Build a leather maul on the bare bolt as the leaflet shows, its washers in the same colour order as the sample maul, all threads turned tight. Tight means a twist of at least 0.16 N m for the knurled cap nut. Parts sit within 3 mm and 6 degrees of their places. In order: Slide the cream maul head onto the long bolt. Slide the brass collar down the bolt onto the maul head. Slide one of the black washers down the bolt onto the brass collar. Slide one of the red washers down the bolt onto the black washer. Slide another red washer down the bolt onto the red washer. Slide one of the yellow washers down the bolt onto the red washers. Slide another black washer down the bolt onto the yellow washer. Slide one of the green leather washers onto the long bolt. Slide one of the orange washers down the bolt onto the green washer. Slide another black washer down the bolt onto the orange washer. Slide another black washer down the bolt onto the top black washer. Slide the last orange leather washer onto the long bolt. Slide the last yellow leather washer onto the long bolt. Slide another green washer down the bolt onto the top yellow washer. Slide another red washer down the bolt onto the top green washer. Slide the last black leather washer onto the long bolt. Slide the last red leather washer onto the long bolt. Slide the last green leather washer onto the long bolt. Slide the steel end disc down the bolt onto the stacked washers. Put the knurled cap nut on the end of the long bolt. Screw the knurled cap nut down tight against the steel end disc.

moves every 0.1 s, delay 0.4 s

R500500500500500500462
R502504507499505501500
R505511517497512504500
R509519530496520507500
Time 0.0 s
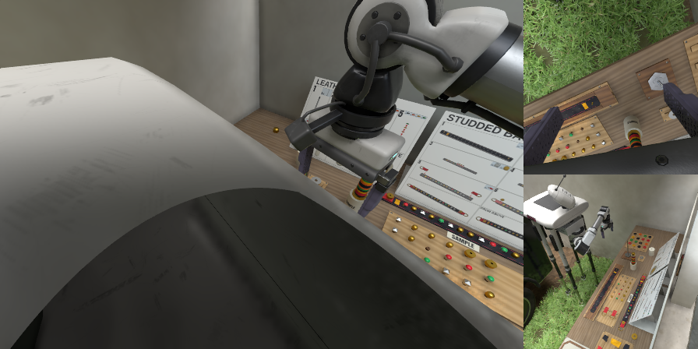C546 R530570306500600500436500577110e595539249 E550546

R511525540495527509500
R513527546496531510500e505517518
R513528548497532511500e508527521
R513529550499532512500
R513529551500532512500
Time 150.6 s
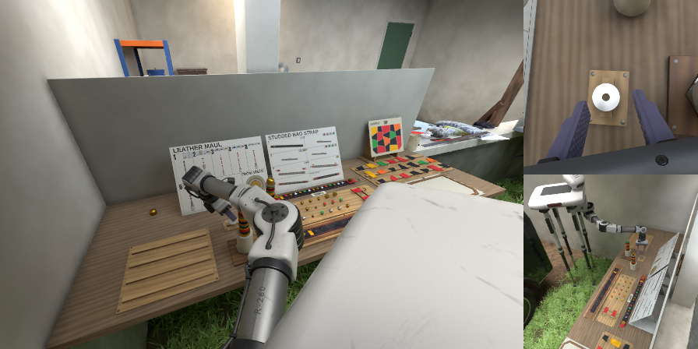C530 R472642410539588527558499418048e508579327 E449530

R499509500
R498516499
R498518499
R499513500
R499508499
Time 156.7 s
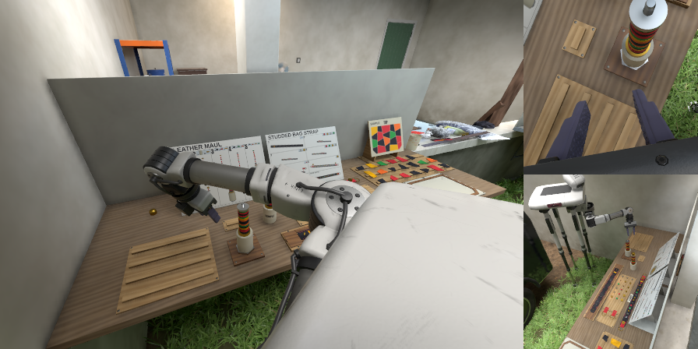C530 R457608368519592535588499453048e529558314 E449530

R472509493497485501500
R486505496498492501500
hold
R499500500
hold
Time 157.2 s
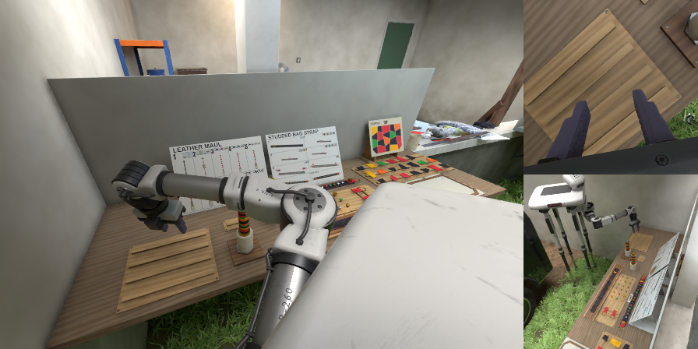C530 R434615363503595532600499492048e519564321 E449530

B501500499
B507497494
B519491483
B533485470
B544479460
B551475453
B554474451
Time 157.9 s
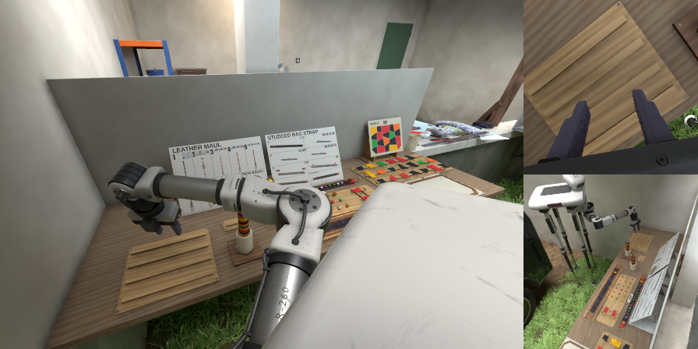C530 R432615363502595531600500494048e519564323 E449530

B552475452
B547477457
B538481465
B526488475
B512495488
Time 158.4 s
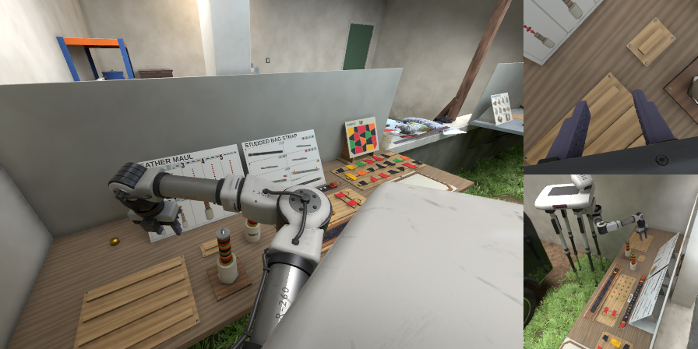C530 R432616363502595531600500494048e519564324 E449530

hold
hold
hold
hold
hold
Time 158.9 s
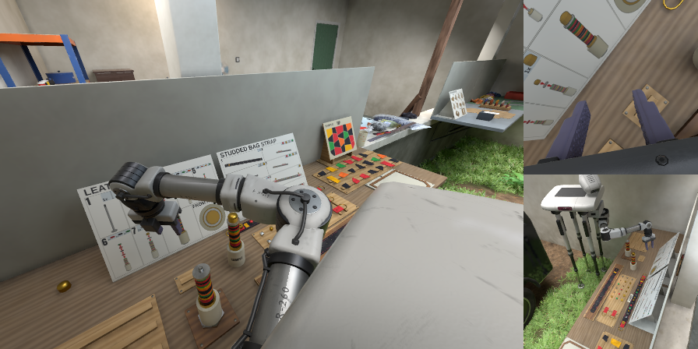C530 R432616363502595531600500494048e519564321 E449530

hold
R487499497499492500500
R473499494497483500500
R459499490495474499500
R450498488495468499500
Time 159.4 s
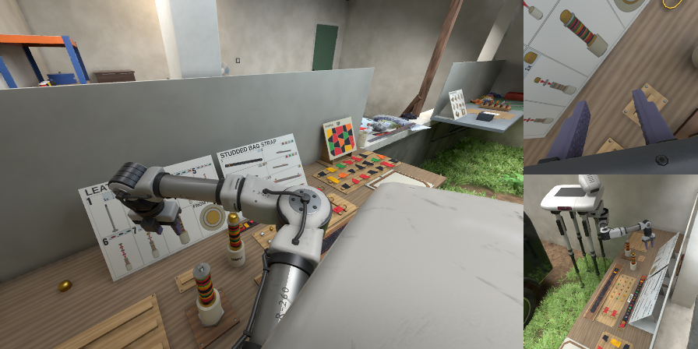C530 R432616363502595531600500494048e519564321 E449530

R445498487495465499500
R445498487495465498500
R446499486495465497500
R447501486495464496500
R448506487496464496500
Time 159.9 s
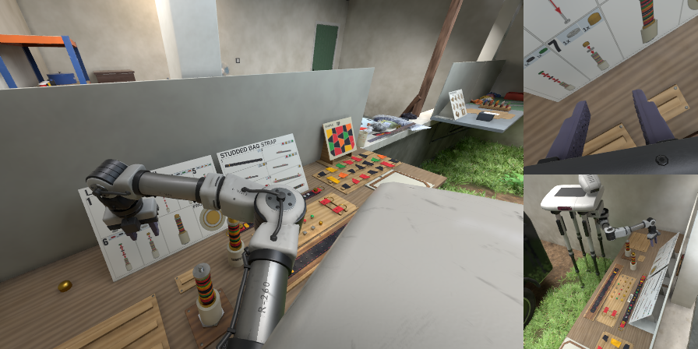C530 R408615357490597520588500547048e504567326 E449530

R448510487497465496500
R450515487498466495500
R452521488499468495500
R455527490499470495500
R459532491500472496500
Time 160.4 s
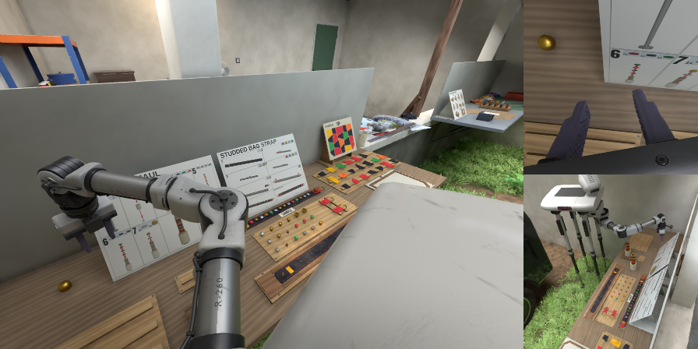C530 R383617350489599506548500588048e476571327 E449530

R464537492500474496500
R469539494501478497500
R476533495501484498500
R484524497501489498500
R492512500501494499500
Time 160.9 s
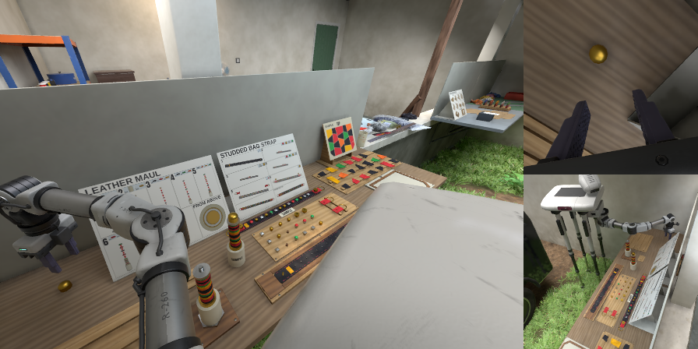C530 R360631345497600499495501600048e448578320 E449530

hold
hold
hold
R501509500500509500500
R501518500500517500500
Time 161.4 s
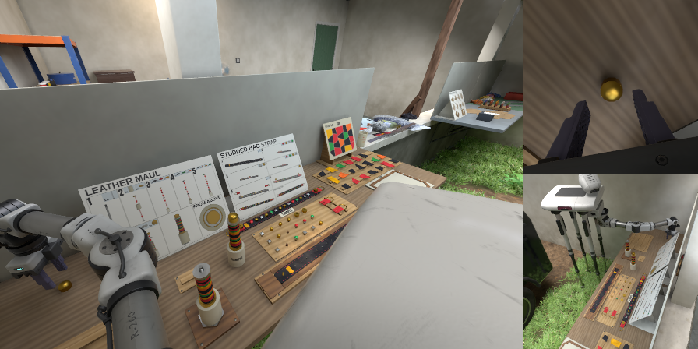C530 R352642343500600500477500597048e438584314 E449530

R501524500500517500500
R500522500500512501500
R501516499500507500500
R500509500500503500477
R500504500
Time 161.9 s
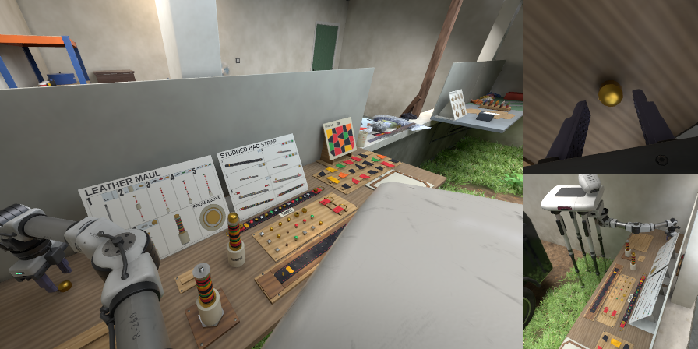C530 R352648343500600500495500600048e438587315 E449530

R500503500
hold
hold
hold
hold
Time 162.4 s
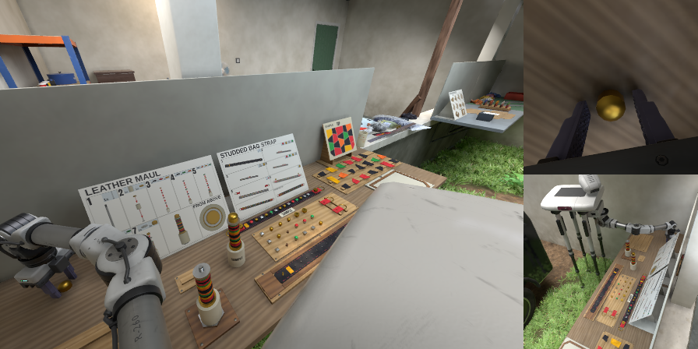C530 R353653343500600500501500600048e438589315 E449530

hold
hold
hold
R500500500500500500495
R500500499
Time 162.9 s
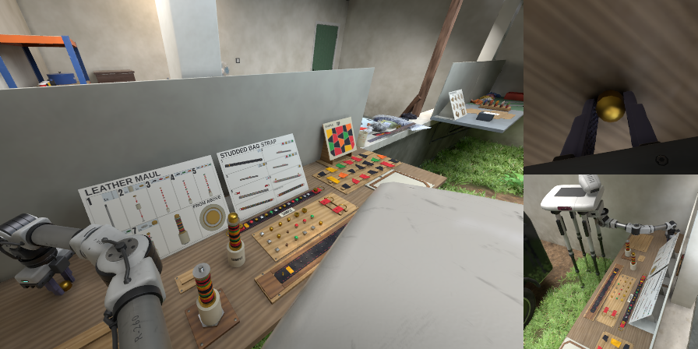C530 R353654343500600500501500600029e438589315 E449530

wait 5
R500487500
R502473500500498500500
R513462499500493500500
R527461496500486500500
R540465495500479500500
R548471494500475500500
R552475494499473500500e556490518
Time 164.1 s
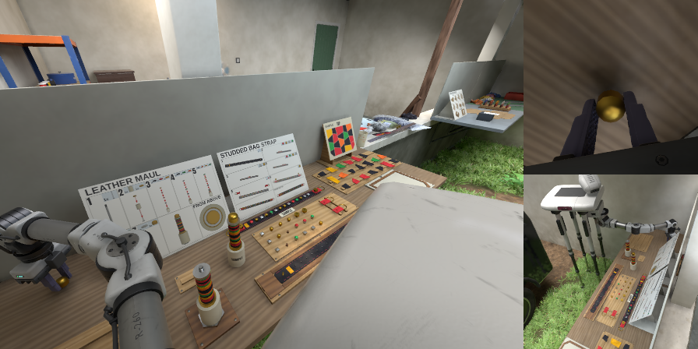C530 R355644343500600500497500600029e441584317 E449530

R554475493499472499500e554492514
R554475493499471499500
R553475493499471499500
R553476493499472499500
R553476494499472499500
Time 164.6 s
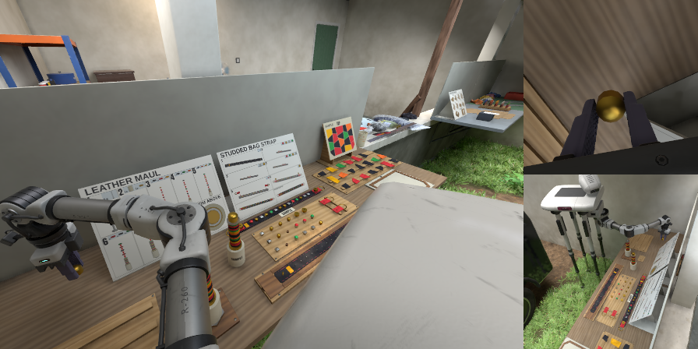C530 R382627339499600501450499586029e469577327 E449530

R553475494499472500500
R554475494500472500500e551486492
R553475493500471499500e552479487
R553475493499471499500e550477483
R553475493499472499500e550478479
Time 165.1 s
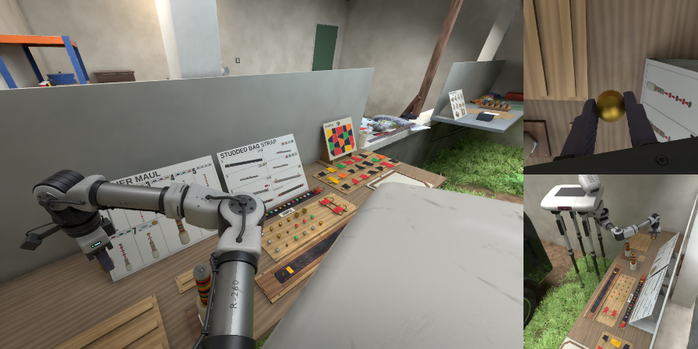C530 R407616336499600500416499555029e496572328 E449530

R553475493499472500500e548489479
R554476493499472500500e547489475
R554478494499473499500e546489472
R555486493500479499500e547488466
R554495493500486500500e546492463
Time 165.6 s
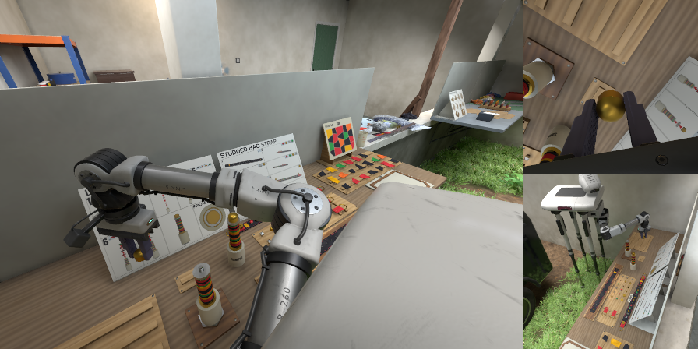C530 R437602332499600500400499501029e522563319 E449530

R545502494499493500500e537499469
R532504496
R516503498
R505501500
hold
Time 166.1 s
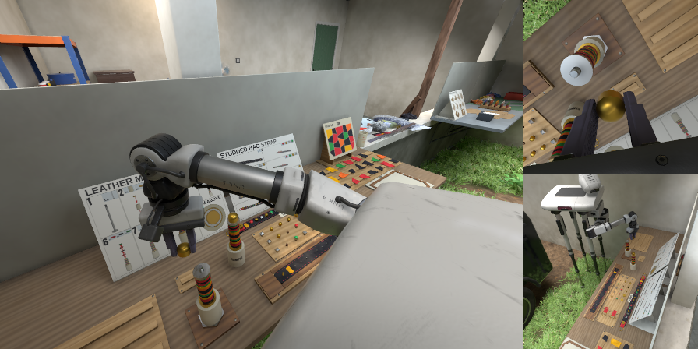C530 R462598329500600500403500474029e546559302 E449530

hold
R502501493
R504502487
R505502486
R503503489
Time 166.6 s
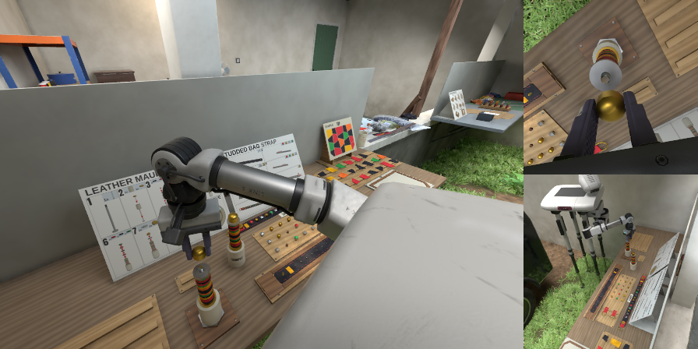C530 R466599329500600500404500474029e549560300 E449530

R501505494
R500507498
R500507500
R500506500
R500504500
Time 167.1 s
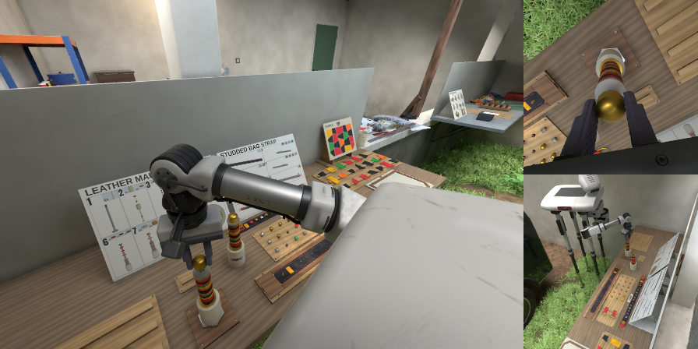C530 R467601323500600500403500474029e552561297 E449530

R500503500
hold
hold
R500502501500516500500
R500502501500533500500
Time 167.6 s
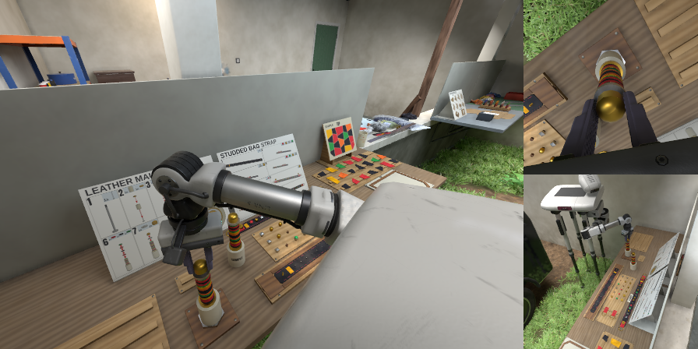C530 R467603323500600500403500474029e552563298 E449530

R501502500500547500500e501476487
R501502500500554500500
R501502500500557500500e499486492
R500502500500558499500e499495498
R500502501500558499500e499498500
R500501500500558500500e500500500
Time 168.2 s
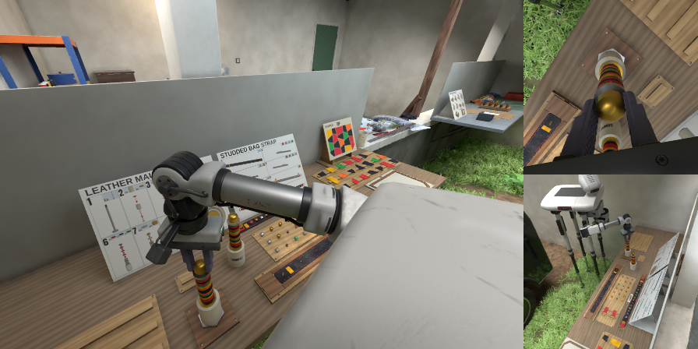C530 R467603323500600500403500524029e552554293 E449530

R500501500500558500500e500500500
R500501500500558500500e500502501
R500501500500558500500e500501500
R500501500500558500500e500499499
R500501501500558500500e500502501
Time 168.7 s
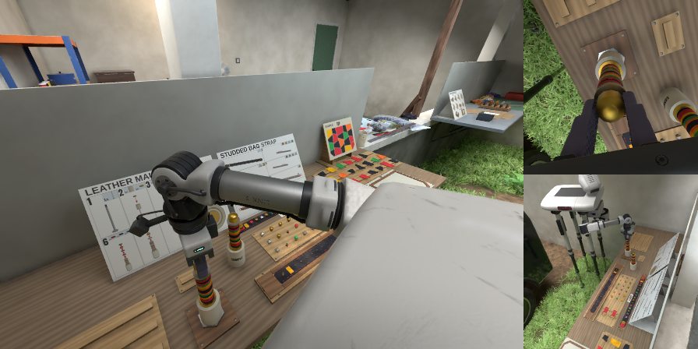C530 R467603323500600500472500596029e552553292 E449530

R500501501500558500500e500500500
R500501500500557500500e500499500
R500501500500557500500e500500500
R500501500500558500500e500500500
R500501500500558500500e500502501
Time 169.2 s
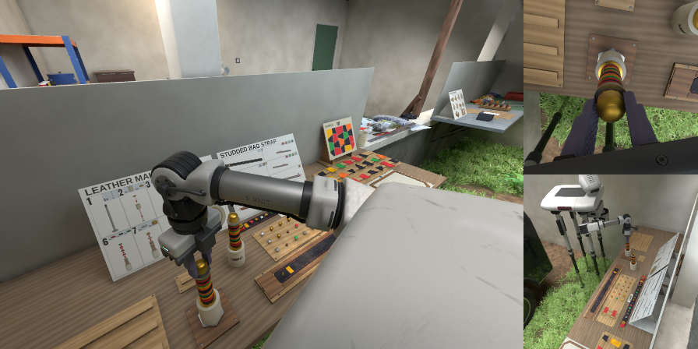C530 R467602323500600500570500571029e552553293 E449530

R500500500500557500500e500503502
R500500500499557500500e499499500
R500500500499558500500e499501501
R500500500500557500500e499494497
R500500500500553499500e500497499
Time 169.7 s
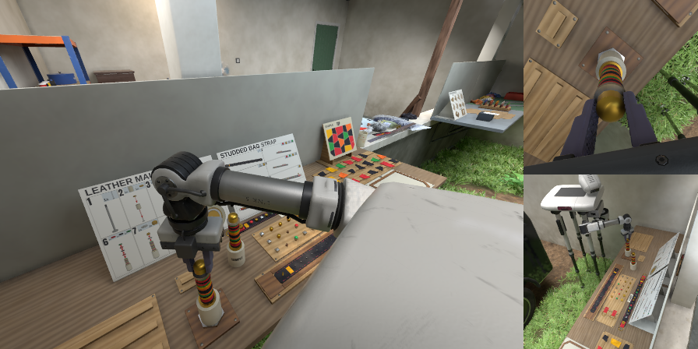C530 R467603323500600500594500465029e552553293 E449530

R501500500500546500510e500497498
R501500501500529500509
hold
R500500500500502500500
hold
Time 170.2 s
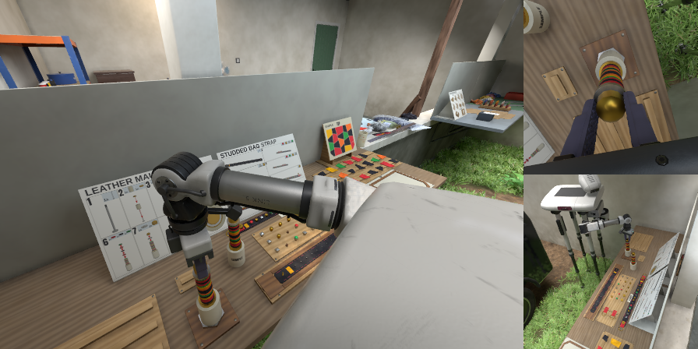C530 R467603323500600500531500405029e552552292 E449530

hold
hold
hold
R500500500500484500500
R500500500500466500500
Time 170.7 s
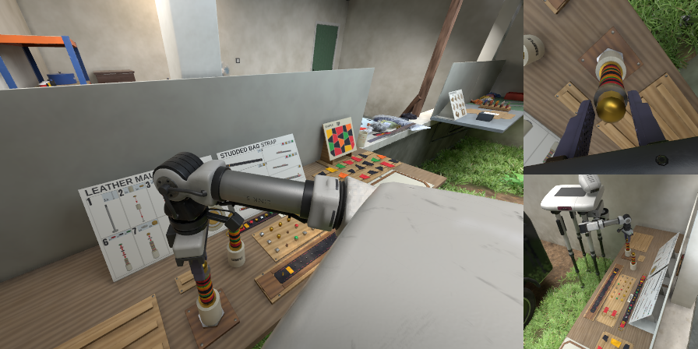C530 R468603323500600500514500401038e552551291 E449530

R500501500500453500500
R500501500500447500500e498528515
R499500500500444500500e499519510
R500500500500443500500e499509505
R500500500500442500500e500498500
R500500500500442500500e500499500
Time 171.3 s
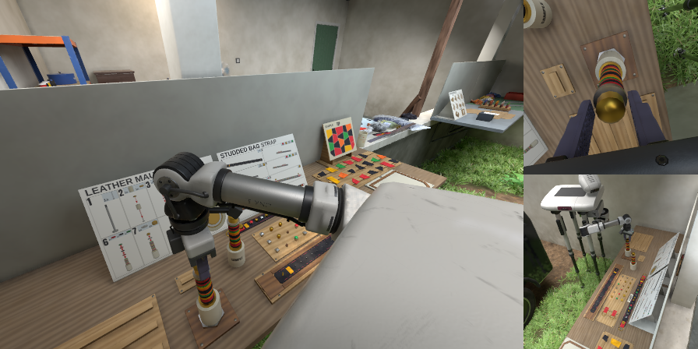C530 R468603323500600500576500435038e553560296 E449530

R500500500501443500500e500499499
R500500500501443500500e499504502
R500500500500443500500e500502501
R500500500500443500500e501499499
R500500500500443500500e500500500
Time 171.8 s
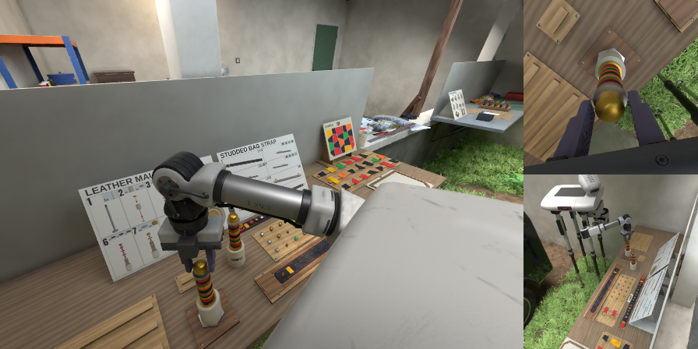C530 R467603323500600500597500523038e552561297 E449530

R500500500500442500500e500498499
R500500500500442500500e500500500
R500500500500443500500e501499499
R500500500500443501500e501498498
R500500500500443500500e500501500
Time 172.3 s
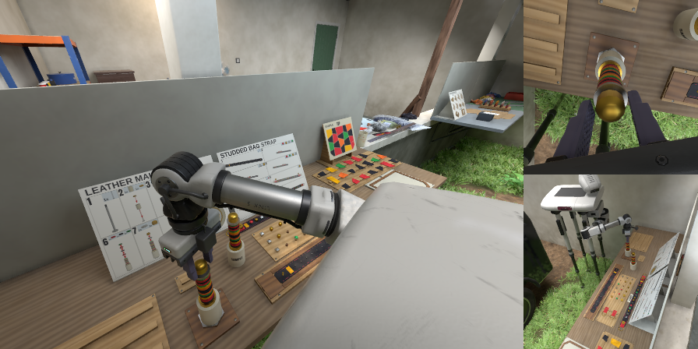C530 R467603323500600500528500596038e552562297 E449530

R500500500500443500500e500502501
R500500500500442500500e499504502
R500500500500442500500e500498499
R500500500500443500500e500500500
R500500500500443500500e500499500
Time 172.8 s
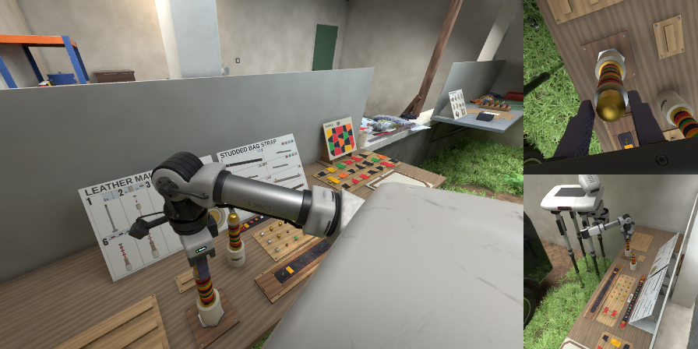C530 R467603323500600500431500573038e552562297 E449530

R500500500500443500500e500498499
R500500500500447500500e500498499
R500500500500455500487
R500500500500473500500
R500500500500490500500
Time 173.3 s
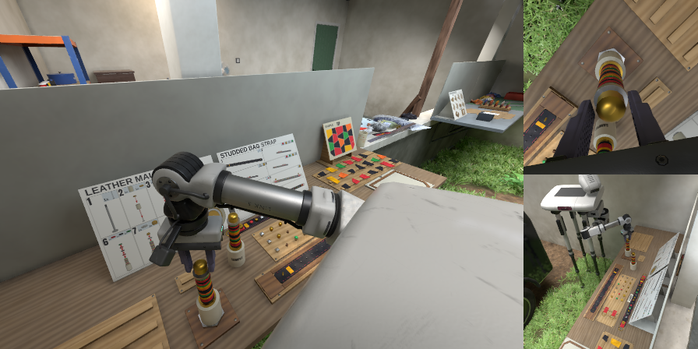C530 R467603323500600500403500477038e552562297 E449530

hold
R500500500
hold
R500500500500503500500
R500500500500516500495
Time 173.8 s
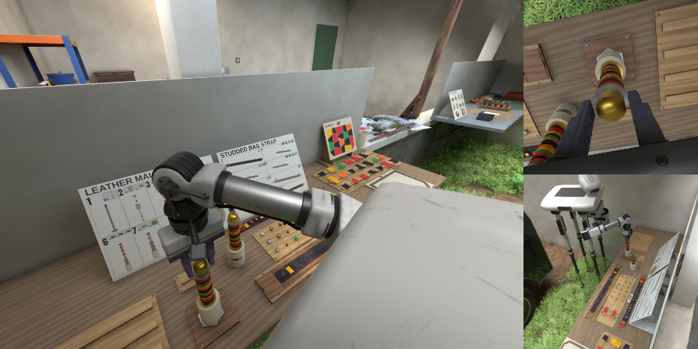C530 R467603323500600500422500438029e552564298 E449530

R500500500500532500500e500482492
R500500500500546500500
R500500500500554500500
R501500500500558500500e499479489
R501500500500558500500e499488494
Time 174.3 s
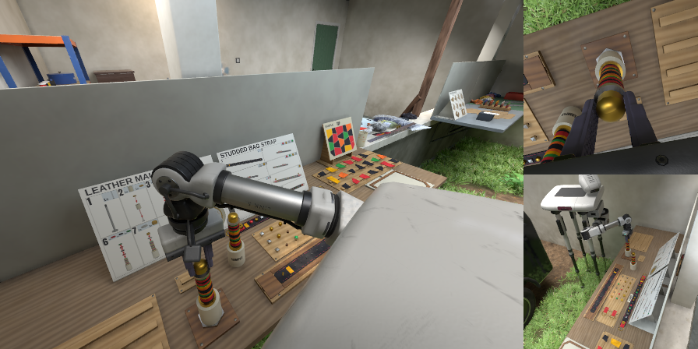C530 R467603323500600500406500466029e552561296 E449530

R500500500499558500500e500500500
R500500500499558500500e499500500
R500500500500558499500e499498500
R501500500500558499500e500503502
R501500500500558500500e499499500
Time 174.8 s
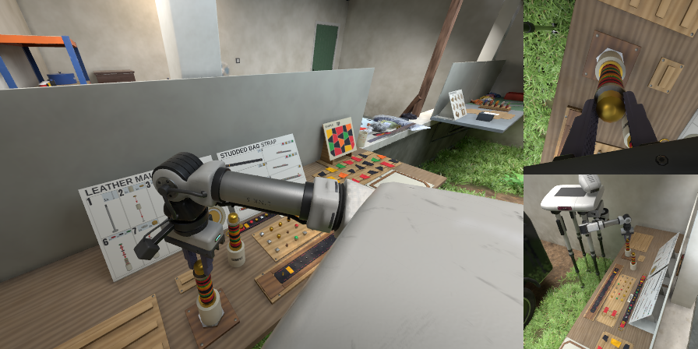C530 R467603323500600500424500564029e552553292 E449530

R500500500500558500500e500499500
R500501500500558500500e499498500
R500500500500558500500e499498499
R500500500500559500500e500502501
R500500500500559500500e500500500
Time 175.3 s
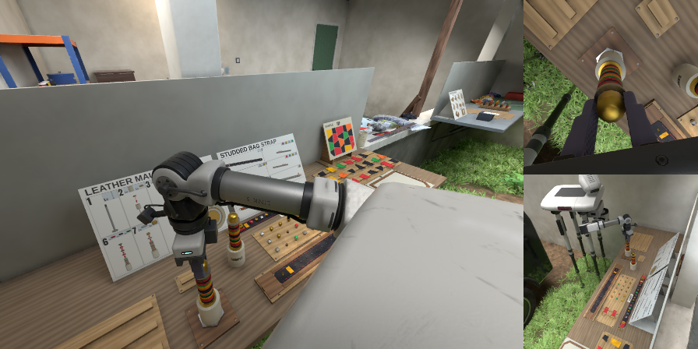C530 R468603323500600500508500600029e552553292 E449530

R500500500500558500500e500498499
R500500500500558500500e499503502
R500500500500558500500e500500500
R500500500500558500500e500500500
R500500500500558500500e500504502
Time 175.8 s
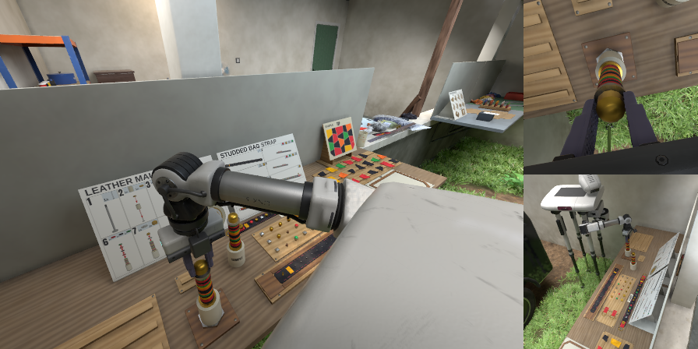C530 R468603323500600500595500531029e552552292 E449530

R500500500500558500500e499499500
R500500500499558500500e499498500
R500500500500557500500e500496498
R500500500500554500500e500501500
R500500500500547500510
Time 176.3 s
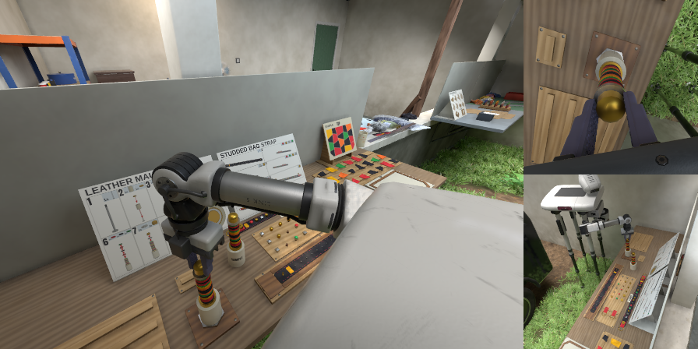C530 R467603323500600500580500441029e552553292 E449530

R500500500500529500509
R501500500500512500500
hold
hold
hold
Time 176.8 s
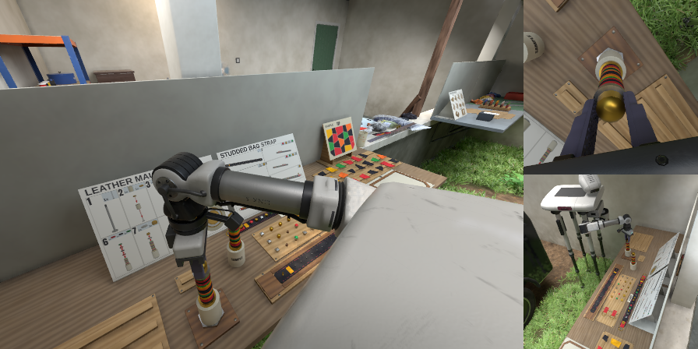C530 R467603323500600500508500400029e552550291 E449530

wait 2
R500500500500483500500
R500500500500466500500e501520511
R499501500500453500500
R500501500500447500500
R500500500500443500500e499519510
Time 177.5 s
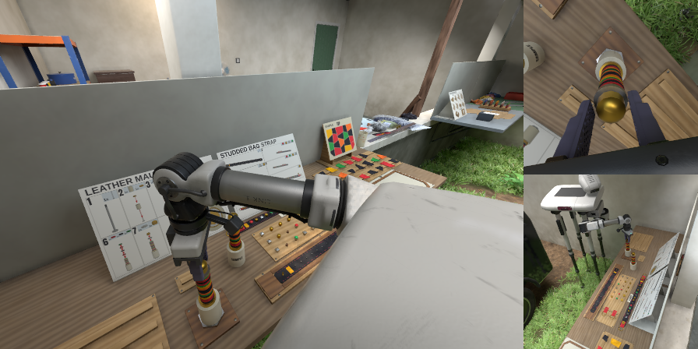C530 R468603323500600500508500400038e552551291 E449530

R500500500500443500500e498510506
R500500500500443500500e499500501
R500500500501443500500e499501501
R500500500501442500500e500498499
R500500500500442500500e500499500
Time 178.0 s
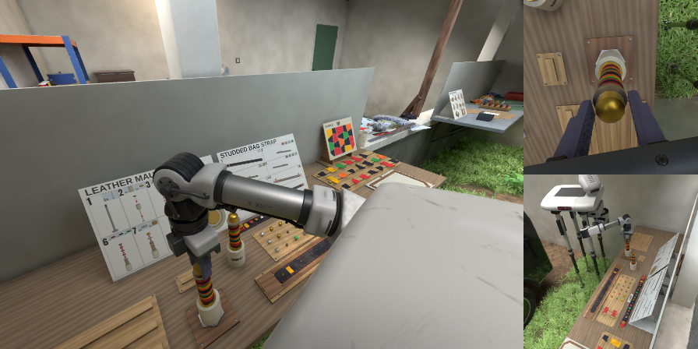C530 R468603323500600500589500455038e552562297 E449530

R500500500500443500500e500499500
R500500500500443500500e500498499
R500500500500442500500e501502500
R500500500500442500500e500502501
R500500501500443501500e499504502
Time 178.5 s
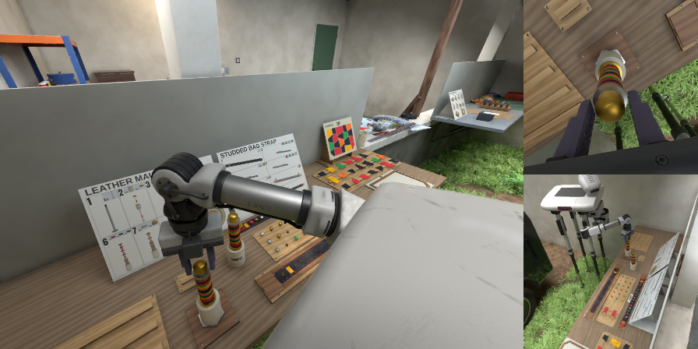C530 R468603323500600500589500546038e552562297 E449530

R500500500500443500500e501499499
R500500500500442500500e500501500
R500500500500442500500e500498499
R500500500500443500500e501499499
R500500500500443500500e501501500
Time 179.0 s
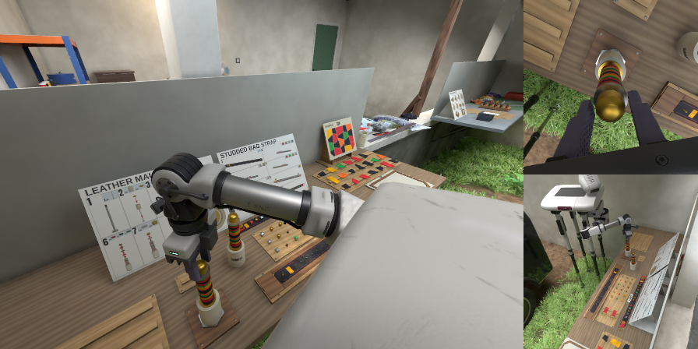C530 R468603323500600500505500600038e552562297 E449530

R500500500500442500500e501499499
R500500500500442500500e500502501
R500500500500443500500e500498499
R500500500500444500500e499501501
R500500500500447500500e500498499
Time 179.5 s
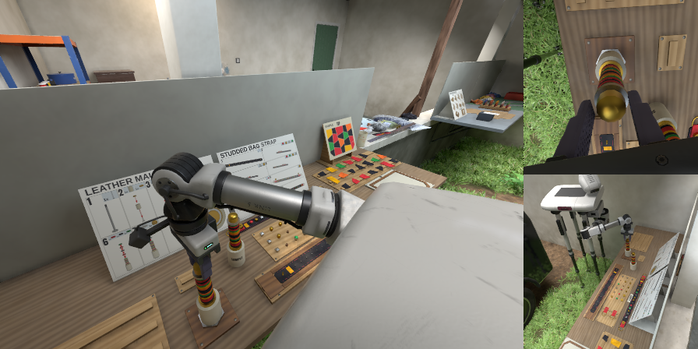C530 R467603323500600500416500553038e552562297 E449530

R500500500500454500487
R500500500500472500500e500504502
hold
R500500500
hold
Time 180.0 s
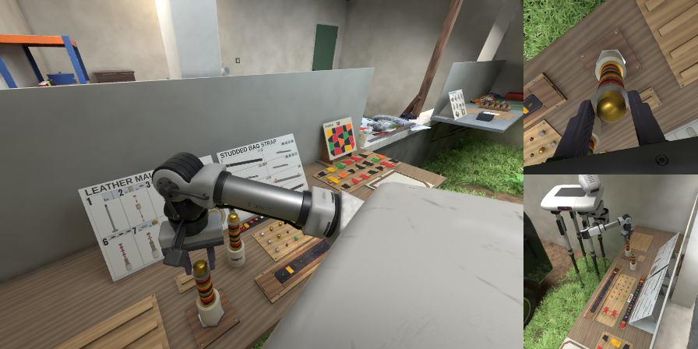C530 R468603323500600500410500457038e552563297 E449530

hold
R500500500500503500500
R500500500500516500495
R500500500500532500500
R500500500500546500500
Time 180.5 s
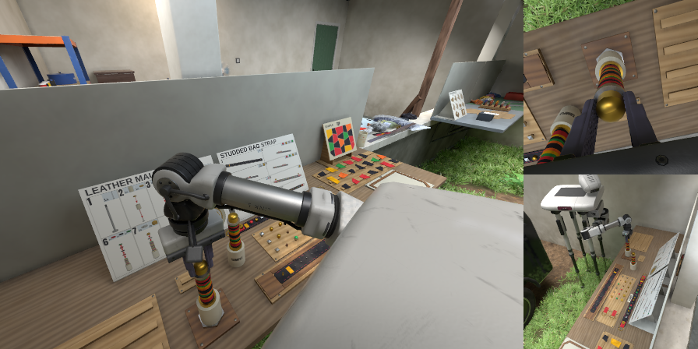C530 R467603323500600500418500443029e552563297 E449530

R501500500500553500500e499473486
R501500500500556500500e499480489
R500500500500557500500e500493496
R500500500499558500500e500501501
R500500500499558500500e500503502
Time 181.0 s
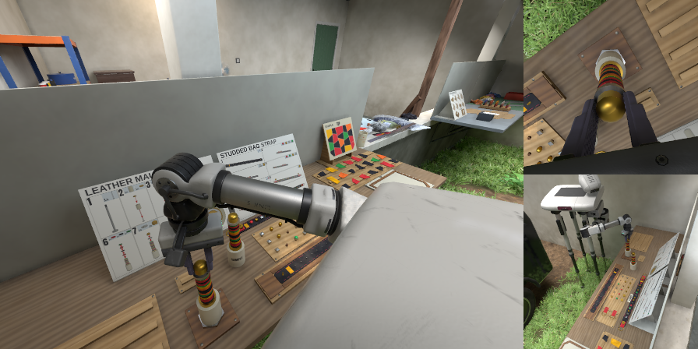C530 R467603323500600500400500501029e552555293 E449530

R500500500500558500500e500499499
R500500500500557499500e500500501
R500500500500557500500e500498499
R500500500500557500500e500499500
R500500500500558500500e500501500
